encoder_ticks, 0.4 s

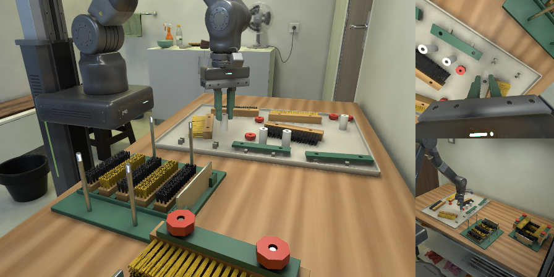R joints 8 44 95 0 41 45, 510 -131 80, 0 0 -100, -80 -60 0, 18. Torso joints 435. Base. Camera 693 -799 301, -30 88 -38, 95 32 -1
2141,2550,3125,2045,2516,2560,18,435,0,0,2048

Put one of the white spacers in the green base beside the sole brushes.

2238,2501,3072,2045,2620,2464,11,434,0,0,2048
